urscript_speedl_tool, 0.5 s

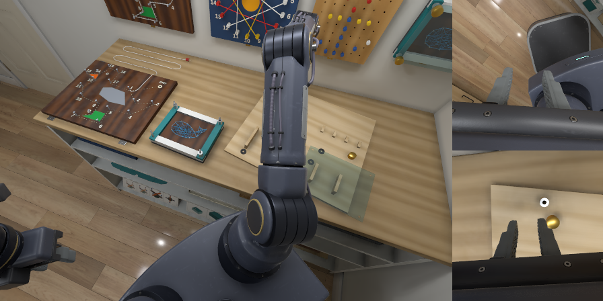R 251 594 715, 4 99 11, 93 0 -36, 26. L -327 469 42, 0 100 0, 96 0 28, 40. Base. Head -36 58. Camera 690, 0 85 53, 100 0 0

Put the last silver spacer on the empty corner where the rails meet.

speedl(in_tool([0.018, 0.044, 0.090, 0.01, 0.02, 0.00]), a=5) # right
rq_move(194) # right
speedl(in_tool([0.000, 0.000, 0.000, 0.00, 0.00, 0.00]), a=5) # left
rq_move(161) # left
set_base([0.000, 0.000, 0.000])
set_head([0.00, 0.00])
